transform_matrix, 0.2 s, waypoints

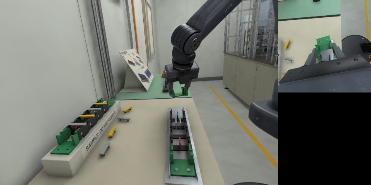R 432 -145 986, -5 -52 -85, -100 5 3, 54. Base. Camera 641 442 1179, -8 -95 -30, -99 12 -11
matrix: -0.029 -0.998 -0.054 0.432 -0.851 0.053 -0.522 -0.145 0.524 0.031 -0.851 0.986; gripper: 0.054
base: 0.000 0.000 0.000

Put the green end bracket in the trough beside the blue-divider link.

matrix: -0.132 -0.981 -0.142 0.439 -0.801 0.191 -0.567 -0.127 0.584 0.039 -0.811 0.986; gripper: 0.044
